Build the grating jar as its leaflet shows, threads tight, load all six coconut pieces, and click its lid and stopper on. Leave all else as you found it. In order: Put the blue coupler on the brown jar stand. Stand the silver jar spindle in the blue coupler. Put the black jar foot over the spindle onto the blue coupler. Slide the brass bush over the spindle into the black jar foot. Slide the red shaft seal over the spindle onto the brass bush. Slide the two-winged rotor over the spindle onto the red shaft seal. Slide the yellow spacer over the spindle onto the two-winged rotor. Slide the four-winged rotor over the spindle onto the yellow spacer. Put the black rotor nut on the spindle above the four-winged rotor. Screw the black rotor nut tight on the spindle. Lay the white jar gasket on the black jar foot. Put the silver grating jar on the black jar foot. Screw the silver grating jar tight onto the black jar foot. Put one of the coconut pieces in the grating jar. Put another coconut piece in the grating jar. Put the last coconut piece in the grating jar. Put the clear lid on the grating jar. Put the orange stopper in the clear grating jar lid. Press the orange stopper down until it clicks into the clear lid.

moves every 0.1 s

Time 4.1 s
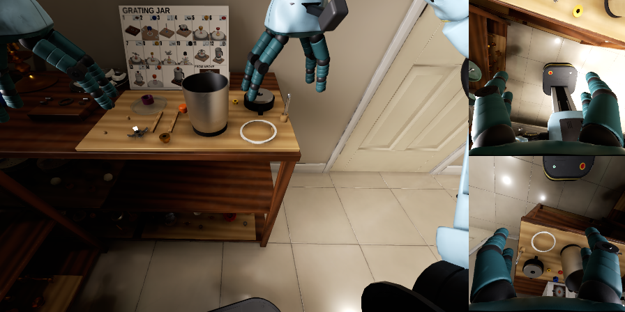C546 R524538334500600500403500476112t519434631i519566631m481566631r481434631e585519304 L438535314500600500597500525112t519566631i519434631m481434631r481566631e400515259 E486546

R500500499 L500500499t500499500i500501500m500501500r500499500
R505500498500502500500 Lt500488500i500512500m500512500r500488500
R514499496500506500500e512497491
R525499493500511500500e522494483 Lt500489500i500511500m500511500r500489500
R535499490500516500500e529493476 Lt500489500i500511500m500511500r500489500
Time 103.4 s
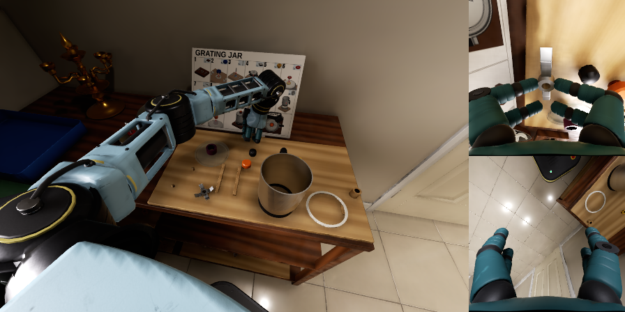C549 R607537258500600500452500588112t519434631i519566631m481566631r481434631e611518190 L515622383475597503501503400018t519516609i519482609m481486607r481514607e467564335 E533549

L454481498507463492500t500497498i500505497m500501499r500499499
L452482498507461492500t500496498i500506497m500502499
L452482498506460492500i500507496m500502498r500498499
L453484498505460492500m500503499r500497499
L453485499504460493500t500496498m500502499
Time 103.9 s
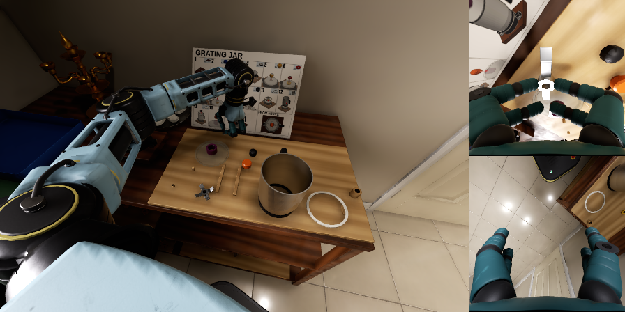C549 R607537258500600500453500588112t519434631i519566631m481566631r481434631e611518190 L495615383486599502557510418017t519515609i519482609m481489606r481511606e443563336 E533549

L453487499503459493500r500499500
L453487499502459493500m500499500
L453488498501459493500i500506496r500501500
L453488498501460493500t500497499i500505497r500502501
L453487498500460493500m500499501
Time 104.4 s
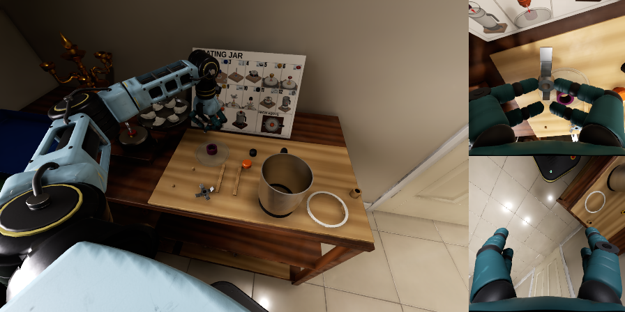C549 R607537258500600500453500588112t519434631i519566631m481566631r481434631e612518190 L478611382495600500590505457017t519515609i519482609m481488606r481511606e425561330 E533549

L453487498499460494500
L453487498498460494500t500497498
L454487498498460494500
L454488498497460494500
L454487498496460494500
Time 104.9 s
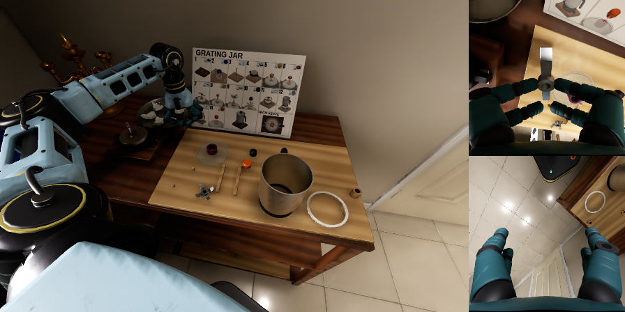C549 R607537258500600500453500588112t519434631i519566631m481566631r481434631e612518190 L458605382506600498598495518017t519516609i519482609m481488607r481512607e412558322 E533549

L454487498496460494500
L454487498495460494500
L454487498494461494500
L454487498493461495500
L454488498492461495500
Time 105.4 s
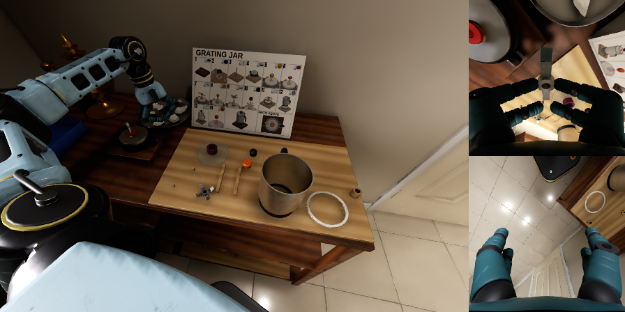C549 R607537258500600500453500588112t519434631i519566631m481566631r481434631e612518190 L440601382516599496573491568017t519516609i519482609m481488607r481512607e403553314 E533549

L454488498491461495500
L454488498491461495500
L456488498491462495500
L462494498492468496500
L471500498493475497500
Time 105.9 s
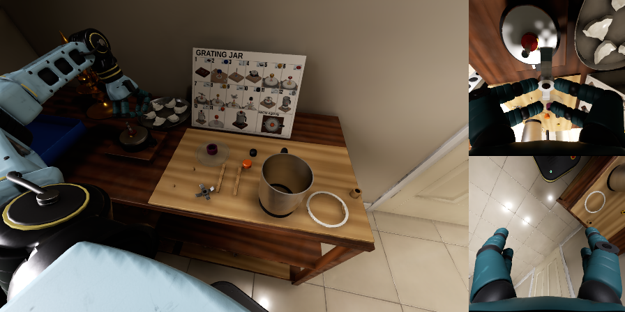C549 R607537258500600500453500588112t519434631i519566631m481566631r481434631e612518191 L424597382525597495533496594017t519516609i519482609m481488607r481512607e399550309 E533549

L482504499495485499500
L491505499
Lt500498499i500503499m500497501r500502501
Li500502499
Lr500502501
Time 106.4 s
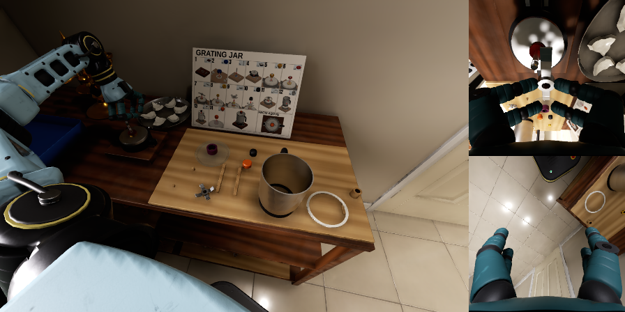C549 R607537258500600500453500588112t519434631i519566631m481566631r481434631e612518191 L419599381527596494520501598018t519516609i519482609m481486607r481514607e399550308 E533549

Li500503498
hold
Li500504498m500501500
hold
hold
L502499498
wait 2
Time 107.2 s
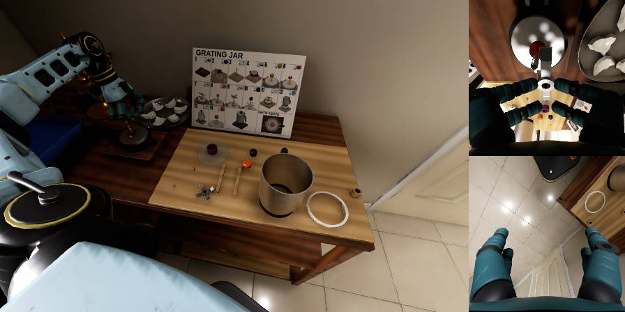C549 R607537258500600500453500588112t519434631i519566631m481566631r481434631e612518191 L420599381527596494520500598018t519516609i519482609m481486607r481514608e399550308 E533549

hold
hold
L494499494
L488500489
L487502489
L490503491
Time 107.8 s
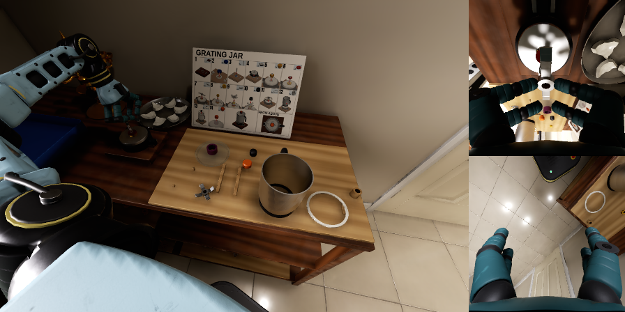C549 R607537258500600500453500588112t519434631i519566631m481566631r481434631e612518191 L417599379527596494520500598018t519516609i519482609m481486607r481514608e397549306 E533549

L495505495
L498509497
L499517498
L500524498
L500527498
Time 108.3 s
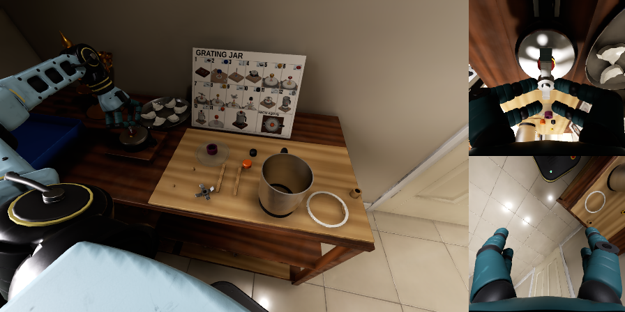C549 R607537258500600500453500588112t519434631i519566631m481566631r481434631e612518191 L416604378527596494520501598018t519516609i519482609m481486607r481515608e397549305 E533549

L500526498i500505497r500499500
L500518498t500497498m500501499r500498499
Li500506496
Li500505497
L500500499t500498499i500503498m500499500r500501500
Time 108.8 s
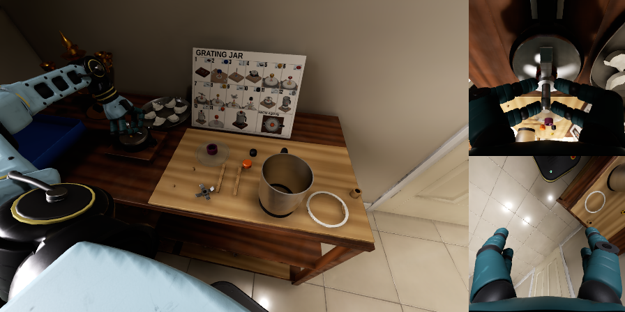C549 R607537258500600500453500588112t519434631i519566631m481566631r481434631e612518191 L416612378527596494520501598017t519516609i519482609m481487607r481513607e397549305 E533549

Lm500499501
hold
Lt500499499i500502499
Lt500500499i500501500m500501500r500499500
Lt500502500i500498500m500498499r500501500
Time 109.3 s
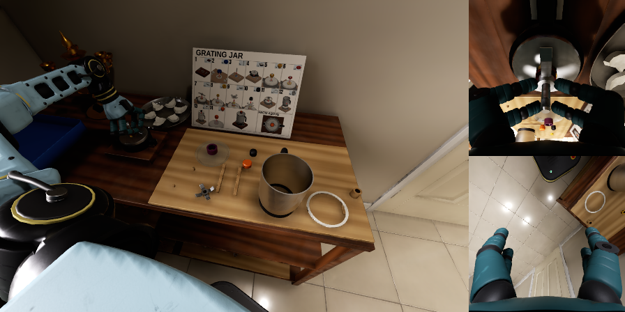C549 R607537258500600500453500588112t519434631i519566631m481566631r481434631e612518191 L416612378527596494520500598019t519516609i519481609m481486607r481514607e397549305 E533549

Lt500504500i500496500m500496499r500504500
Lt500504500i500496500m500495500
Lt500504500r500505500
Lt500502500i500500499m500497501r500504501
Li500501500m500497502
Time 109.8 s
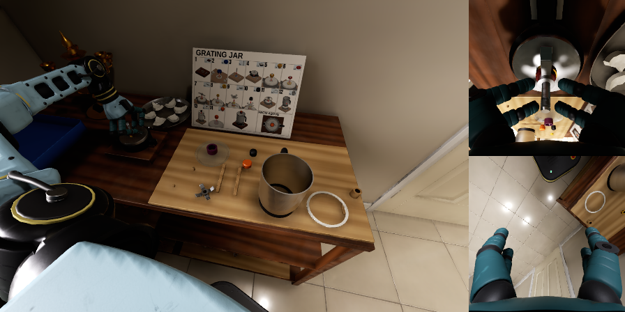C549 R607537258500600500453500588112t519434631i519566631m481566631r481434631e612518191 L416612378527596494520500598028t519521609i519478609m481481607r481519607e397549305 E533549

Lr500502502
Lr500502501
hold
Lm500499500
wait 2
L500485499t500503500i500497500m500497500r500503500
L503470500
L515457505502503500500
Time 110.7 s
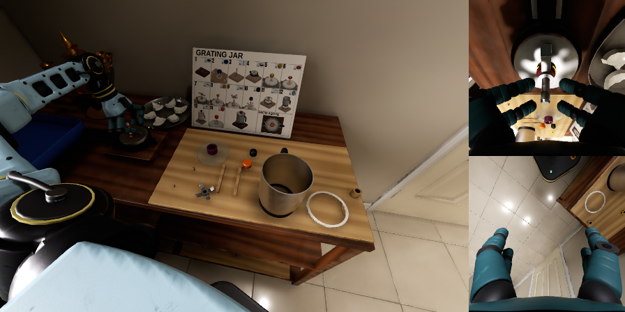C549 R607537258500600500453500588112t519434631i519566631m481566631r481434631e612518191 L416608378527596494520500598030t519523609i519477609m481477609r481523609e397549305 E533549

L531454511503507501500
L551463518504512502500
L567475524505516502500
L578485525505519503500
L584489523506521503500e540514542
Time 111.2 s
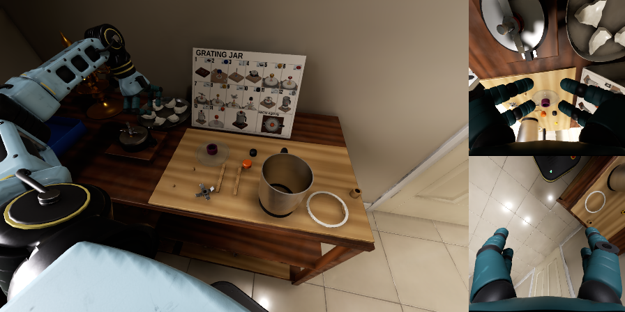C549 R607537258500600500453500588112t519434631i519566631m481566631r481434631e612518191 L435595386524597495536496593032t519524609i519476609m481476609r481524609e404554315 E533549

L586491519506521503500
L587490514506522503500
L588490509506522503500
L588491504506523503500
L588491499506523503500
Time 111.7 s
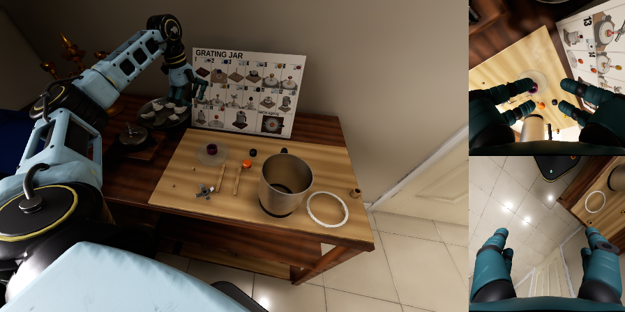C549 R607537258500600500453500588112t519434631i519566631m481566631r481434631e612518190 L470592392517598496563492577032t519524609i519476609m481476609r481524609e424557330 E533549

L588491493506523504500
L587491487505523504500
L586491482505524503500
L585492476504524503500
L583491471504524503500
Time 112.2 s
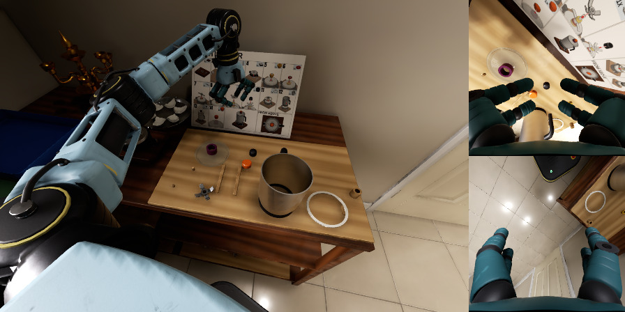C549 R607537258500600500453500588112t519434631i519566631m481566631r481434631e611518190 L505588387511599497585492552032t519524609i519476609m481476609r481524609e447555337 E533549

L581492466503523504500
L579491462503522503500
L576492457503522503500
L574492453503522503500
L571492449502522503500
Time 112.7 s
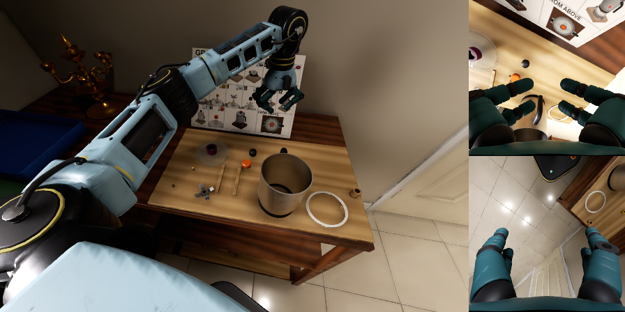C549 R607537258500600500453500588112t519434631i519566631m481566631r481434631e611518190 L537585372504600499597496522032t519524609i519476609m481476609r481524609e471552335 E533549

L567493448502521503500
L555495453501517503500
L542498462501513502500
L525500476
L511500488500504500500
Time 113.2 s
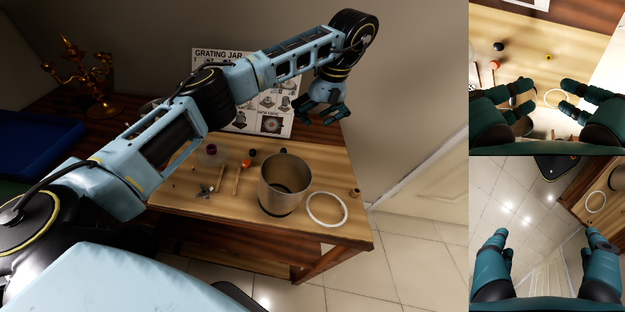C549 R607537258500600500453500588112t519434631i519566631m481566631r481434631e611518191 L559584355500600500600500500032t519524609i519476609m481476609r481524609e489548328 E533549

hold
hold
hold
hold
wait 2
L497500500
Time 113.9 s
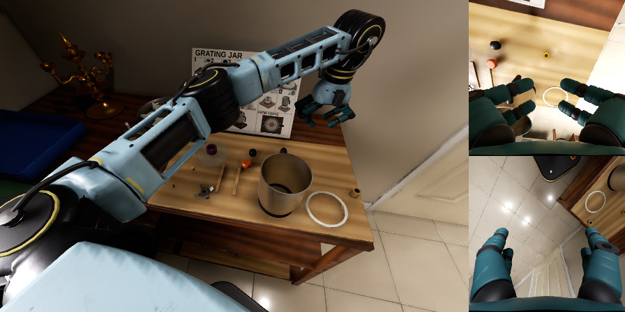C549 R607537258500600500453500588112t519434631i519566631m481566631r481434631e611518190 L560584354500600500600500498032t519524609i519476609m481476609r481524609e491548327 E533549

L496500500
hold
hold
hold
L503512503
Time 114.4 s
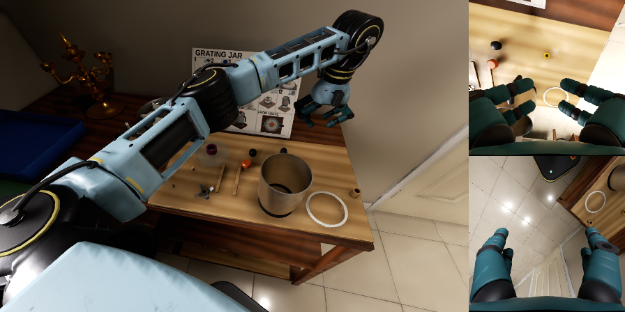C549 R607537258500600500453500588112t519434631i519566631m481566631r481434631e611518190 L559584355500600500600500498032t519524609i519476609m481476609r481524609e490548327 E533549

L507526506
L511546509
L510560509
L501570502
L491572494
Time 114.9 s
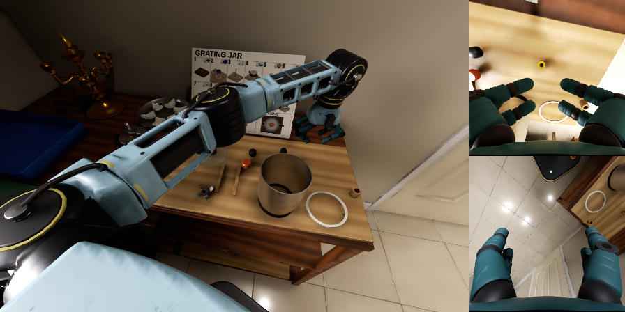C549 R607537258500600500453500588112t519434631i519566631m481566631r481434631e611518190 L562605357499600499600501498033t519524609i519476609m481476609r481524609e494555325 E533549

L486565490
L487552491
L492534494
L496519497
L498508498
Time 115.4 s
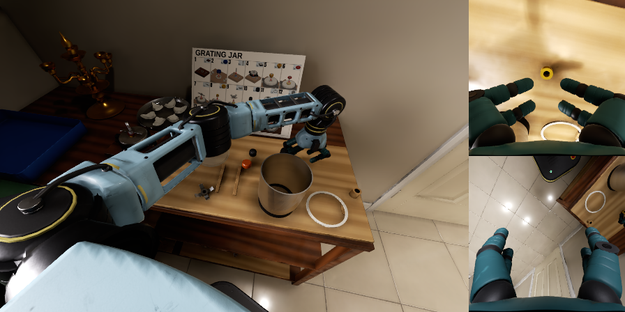C549 R607537258500600500453500588112t519434631i519566631m481566631r481434631e611518190 L559622355500600500600500498033t519524609i519476609m481476609r481524609e488566328 E533549

hold
hold
hold
L498502500500505500500
L497504500500510500500
L496507499500516500500
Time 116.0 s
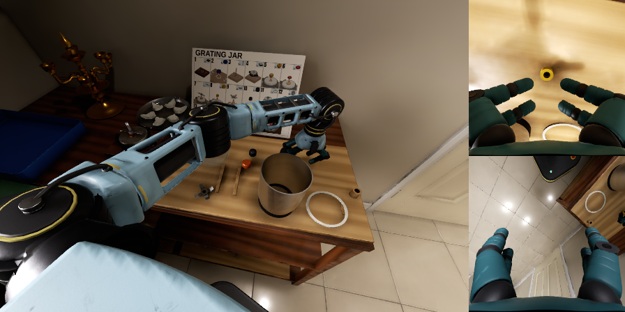C549 R607537258500600500453500588112t519434631i519566631m481566631r481434631e611518190 L559623355500600500600500494033t519524609i519476609m481476609r481524609e487566328 E533549

L495508499500520499500
L495509499500521499500
L495510500500520499500
L496513500500515500500
L497516500500510500500
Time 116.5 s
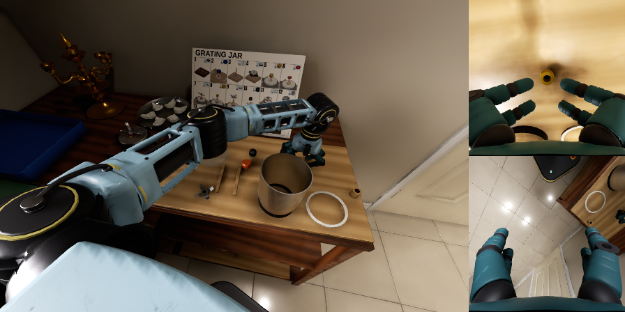C549 R607537258500600500452500588112t519434631i519566631m481566631r481434631e611518190 L558627355500600500595500468033t519524609i519476609m481476609r481524609e486568328 E533549

L498513499
hold
hold
hold
hold
Lt500490500i500510500m500510500r500490500
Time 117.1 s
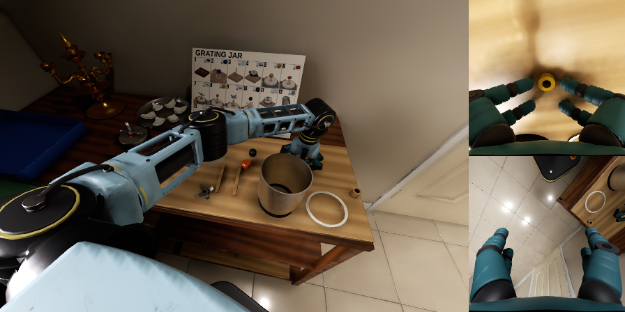C549 R607537258500600500453500588112t519434631i519566631m481566631r481434631e611518190 L558631355500600500593500464032t519524609i519476609m481476609r481524609e486569328 E533549

Lt500495497i500508496m500508496r500492496
Lt500490494i500515491m500515491r500484491
Lt500487490i500519485m500519485r500481485
L498499500t500488493i500516490m500515490r500484490
Lt500488493i500514492m500509496r500491496
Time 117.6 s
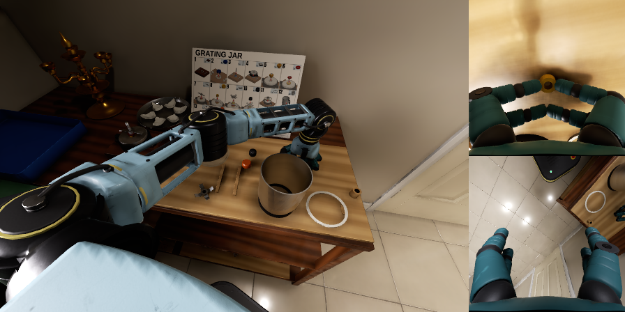C549 R607537258500600500453500588112t519434631i519566631m481566631r481434631e611518190 L558631355500600500593500464014t519516607i519486605m481494600r481506600e486569328 E533549

Lt500489494i500513493m500504500r500497500
Lt500491495i500512493m500502501r500498501
Lt500493496i500511493m500501501r500500501
Lt500495498i500510494m500499501r500500501
Lt500496498i500509495m500498501r500501501
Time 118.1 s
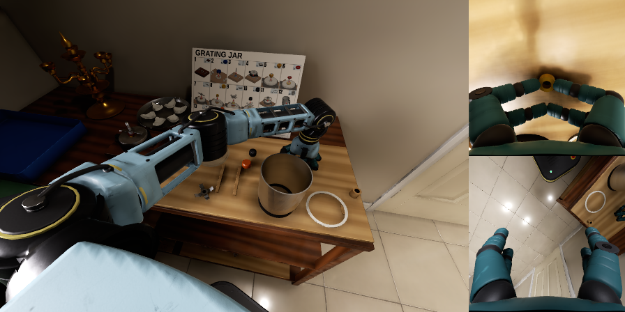C549 R607537258500600500453500588112t519434631i519566631m481566631r481434631e611518190 L557631355500600500593500464015t519515607i519484608m481494603r481507603e486569328 E533549

Lt500496499i500508496m500498502r500502502
L499498499t500497499i500507497m500497502r500503502
L499489499i500506497
L497475500r500502501
L493455500r500502501
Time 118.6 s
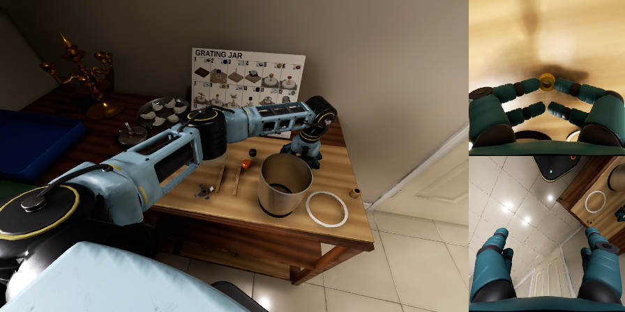C549 R607537258500600500453500588112t519434631i519566631m481566631r481434631e611518190 L557628355500600500593500464016t519516608i519484608m481490605r481509605e485568328 E533549

L487438501500499500500
L483425502m500499500r500501500
L480419502
L478417502
L473419502500499501500i500507496m500501500r500499500e485461507
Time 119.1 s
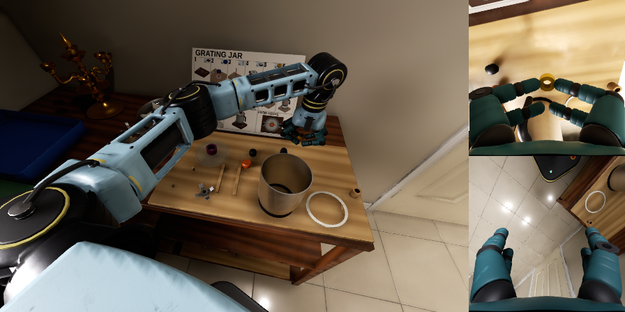C549 R607537258500600500452500588112t519434631i519566631m481566631r481434631e611518190 L552600355501600500594499465016t519516608i519484608m481489606r481511606e479557333 E533549

L457434504t500496497r500499499e466462510
L439454506500498501500m500501499e444467511
L423475507499497501500e428480510
L415490508498497501500
L412498508498496501500t500496498
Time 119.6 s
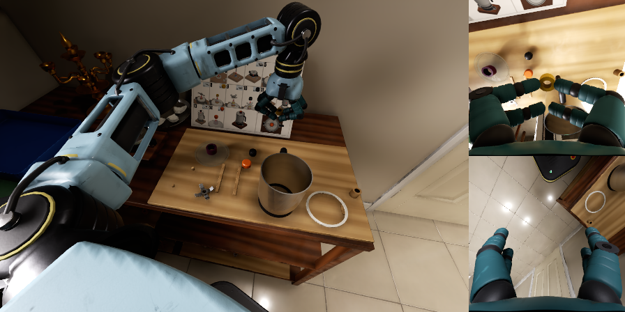C549 R607537258500600500452500588112t519434631i519566631m481566631r481434631e611518190 L529581358501600502595500467016t519516608i519484608m481491605r481510605e457546337 E533549

L412503508498496501500i500507495r500499500
L412504508499496501500
L412504508499497501500
L412504508499497501500
L412504508499497501500
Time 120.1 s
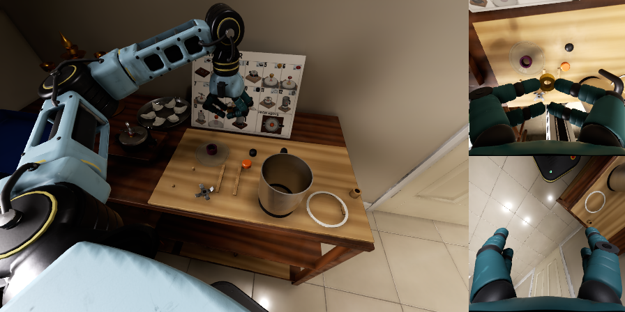C549 R607537258500600500452500588112t519434631i519566631m481566631r481434631e611518190 L494583362501600501596499472016t519516608i519485608m481491605r481509605e426549331 E533549

L412504508499496501500
L413503508
L413504507499497501500
L413504507500497501500
L412503508500496501500
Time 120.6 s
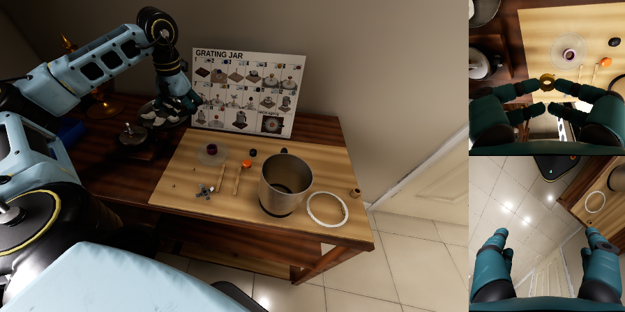C549 R607537258500600500453500588112t519434631i519566631m481566631r481434631e612518190 L460585366501600500597499476016t519516608i519485608m481491605r481509605e405551316 E533549

L412503508500496501500
L412504508500496501500
L413506508
L417516507500497501500
L424527506500497502500e487502477
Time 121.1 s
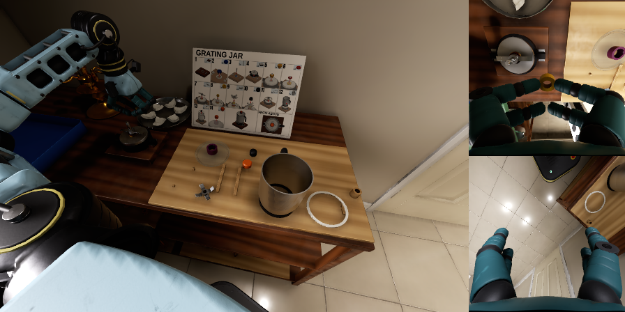C549 R607537258500600500453500588112t519434631i519566631m481566631r481434631e612518191 L426587370502600500598498481016t519516608i519485608m481491605r481509605e395551302 E533549

L441534504e491503483
L459536503
L477527501501499501500
L488517499
hold
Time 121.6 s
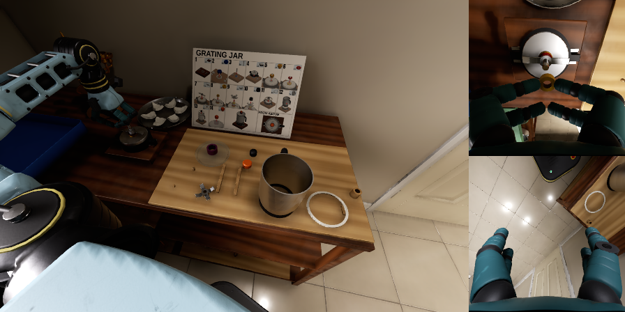C549 R607537258500600500453500588112t519434631i519566631m481566631r481434631e612518191 L409600371501600500599499483016t519516608i519485608m481491605r481509605e392551297 E533549

hold
hold
L500500499
hold
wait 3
L502499499
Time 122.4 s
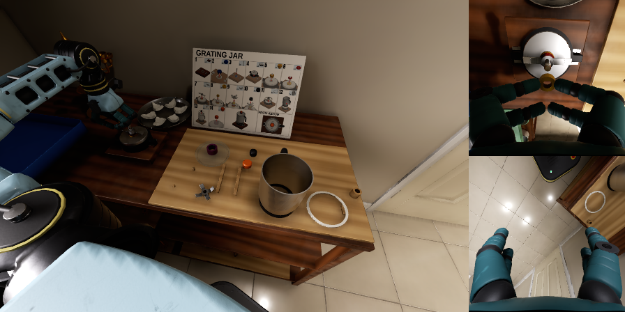C549 R607537258500600500453500588112t519434631i519566631m481566631r481434631e612518191 L409600371500600500599500484016t519516608i519485608m481491605r481509605e392551296 E533549

hold
hold
L501499498
hold
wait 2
L500501505
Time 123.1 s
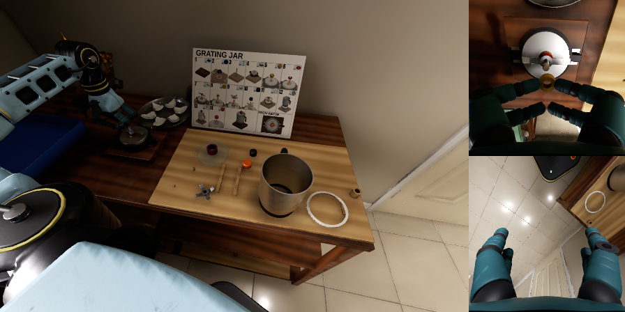C549 R607537258500600500453500588112t519434631i519566631m481566631r481434631e612518191 L409600371500600500599500483016t519516608i519485608m481491605r481509605e392551296 E533549

L501503509
L501505510
L501505506
L500505502
L500507500
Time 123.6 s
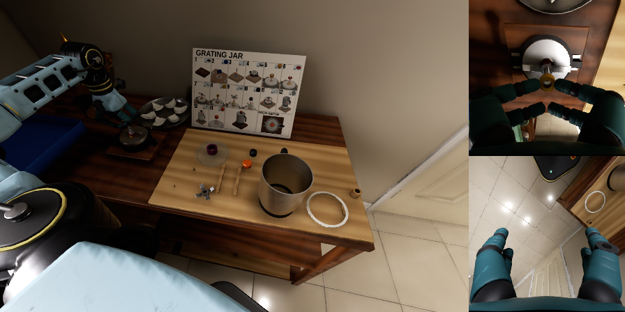C549 R607537258500600500453500588112t519434631i519566631m481566631r481434631e612518190 L410602374500600500599500484016t519516608i519485608m481491605r481509605e393552299 E533549

L500512499
L500518499
L500520499
L499519499
L499513499
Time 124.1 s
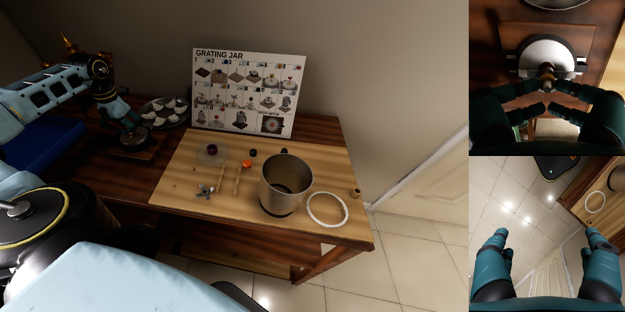C549 R607537258500600500453500588112t519434631i519566631m481566631r481434631e612518191 L409609374500600500599500484016t519516608i519485608m481491605r481509605e393552299 E533549

hold
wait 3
Lt500498499i500503498
Lt500501500i500501500
Lt500502500i500498500m500498500r500502500
Lt500504500i500496500m500495500r500505500
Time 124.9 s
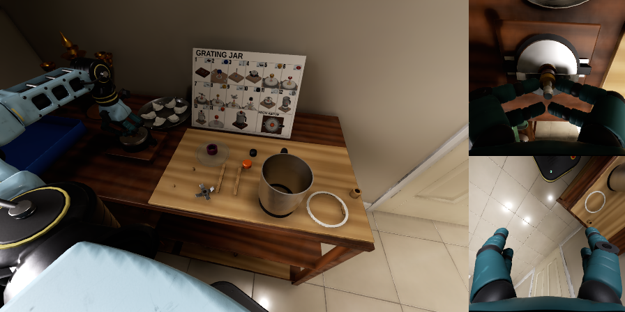C549 R607537258500600500453500588112t519434631i519566631m481566631r481434631e612518191 L409611374500600500599500483018t519518608i519484608m481490605r481509605e393552299 E533549

hold
hold
Lm500494502r500506502
Li500499500m500494503r500506503
Li500499501m500494504r500506504
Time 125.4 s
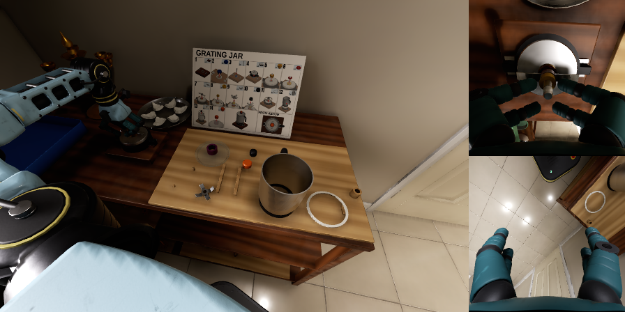C549 R607537258500600500453500588112t519434631i519566631m481566631r481434631e612518191 L409611374500600500599500484025t519521608i519480608m481484605r481515606e393552299 E533549

Lt500500501
Lr500503502
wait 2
R500498499 L501497499
R500492499e500493500 L501491499e500495501
R500484498e500484500 L500483499e500486501
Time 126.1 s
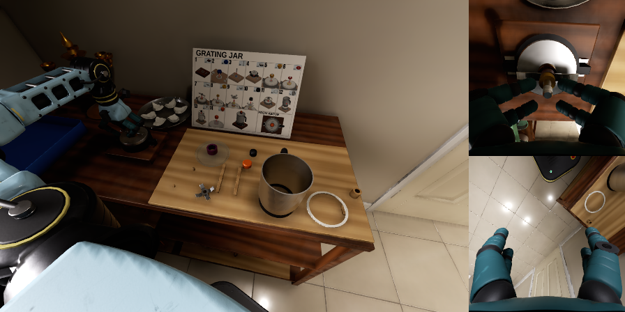C549 R607537258500600500453500588112t519434631i519566631m481566631r481434631e612518191 L409610374500600500599500484026t519521609i519479609m481480609r481521609e393552299 E533549

R500475498e500476500 L500474499e500477501
R500468498e499471501 L500468498e500473501
R500467498e499470502 L500466498e500472501
R501470499e499471501 L500469499e500472501
R501472499e500472501 L500471499e501473501
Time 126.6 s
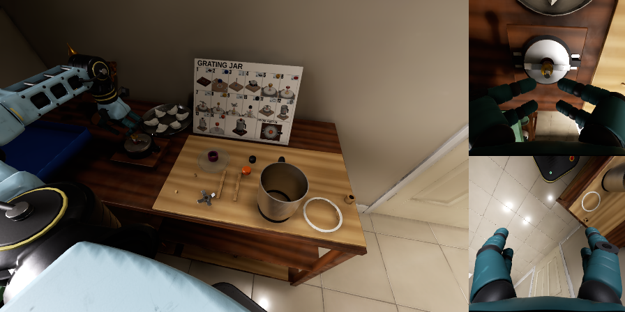C549 R607536258500600500453500588112t519434631i519566631m481566631r481434631e611516191 L409609374500600500599500483026t519521609i519479609m481480609r481521609e393551299 E533549

R500473499e500472501 L500472499e501472501
R500473499e500472500 L500472499e500473501
R500473498e500473500 L500472499e500472501
R500477498e501475499 L500476499e500473501
R500484498e502481499 L500483499e501478501
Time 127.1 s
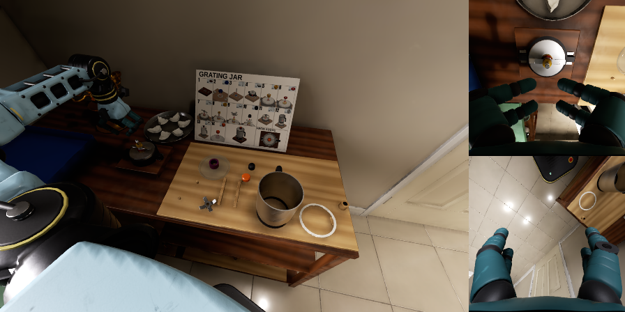C549 R607536258500600500452500588112t519434631i519566631m481566631r481434631e612518191 L409609374500600500599500484026t519521609i519479609m481480609r481521609e393552299 E533549

hold
hold
hold
hold
L511504490500501500500t500504500i500496500m500496501r500504500
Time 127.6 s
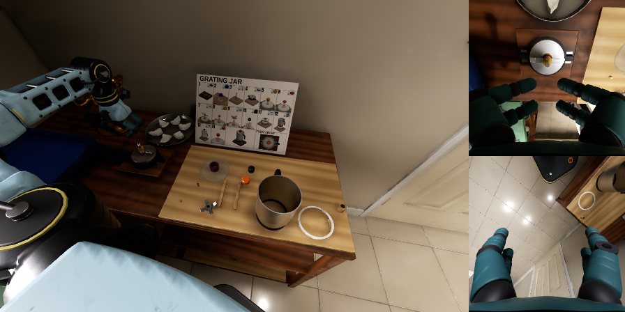C549 R607537258500600500453500588112t519434631i519566631m481566631r481434631e612518191 L409611374500600500599500483026t519521609i519479609m481480609r481521609e393552299 E533549

L523509481
L538516469500502500500
L549521460500503500500m500498500
L557525454500503500500
L561527451499503499500e497501494
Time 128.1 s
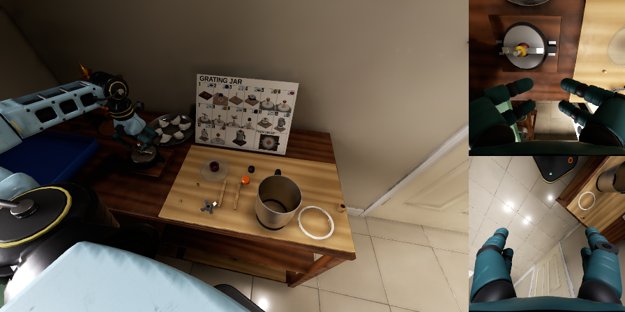C549 R607537258500600500453500588112t519434631i519566631m481566631r481434631e612518191 L424618363499600501598501480033t519525609i519475609m481476610r481525609e391551295 E533549

L563528450499503499500e500502500
L564528449499503499500e502503506
L563528449499504499500
L563528449
L563528449499504499500
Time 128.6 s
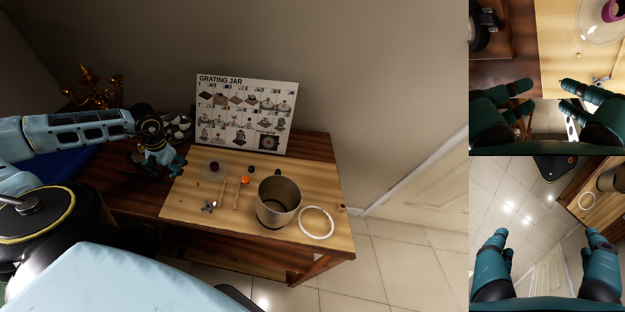C549 R607537258500600500453500588112t519434631i519566631m481566631r481434631e612518191 L449629344499600500597501476033t519525609i519475609m481475609r481525609e393552298 E533549

L564528449
L563528450500504499500
L560527452500503498500
L548528460500503498500
L533528471
